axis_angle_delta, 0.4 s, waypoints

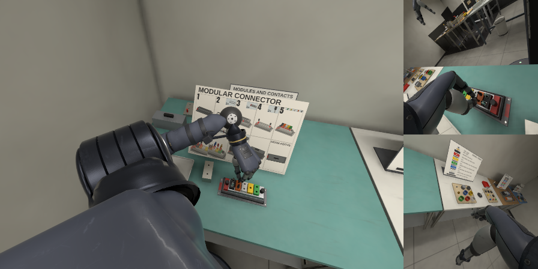R 408 -364 337, 0 0 -100, 100 0 0, 96, tips 15 -12 123, 21 106 124, 4 106 125, -13 107 122, -28 104 102. L 356 237 88, -3 -11 -99, 1 99 -11, 0, tips 15 -37 124, 16 -54 126, 6 -45 63, -10 -42 56, -22 -42 51. Base. Head 59 49. Camera 91 67 646, 34 56 -75, 85 -52 0

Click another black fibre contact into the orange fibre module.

left position: 0.0 0.1 -0.5; rotation: 0.25 -0.89 -0.37 0.1; gripper: 0.0; thumb: 0.1 -1.0 -0.3; index: 0.2 1.2 -0.5; middle: 0.0 0.0 0.0; ring: 0.0 0.0 0.0; little: 0.0 0.0 0.0
base: 0.0 0.0 0.0
